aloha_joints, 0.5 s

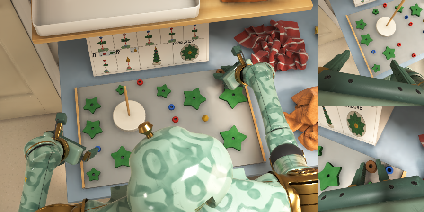R joints 27 16 -8 65 62 -64 -28, 585 -252 37, 52 38 -77, 59 -81 0, 29. L joints -8 28 1 137 73 -109 24, 353 244 173, 41 -28 -87, -57 -82 -1, 110. Torso joints 392. Base. Camera -66 71 1333, 39 -6 -92, -15 -99 0
[-0.138, 0.491, 0.010, 2.387, 1.269, -1.908, 0.425, 1.00, 0.473, 0.276, -0.142, 1.128, 1.085, -1.120, -0.484, 0.26, 0.392, 0.000, 0.000, 0.000]

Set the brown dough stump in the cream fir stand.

[-0.138, 0.490, 0.010, 2.386, 1.268, -1.907, 0.423, 1.00, 0.421, 0.248, -0.167, 1.481, 1.029, -1.382, -0.148, 0.25, 0.393, 0.000, 0.000, 0.000]
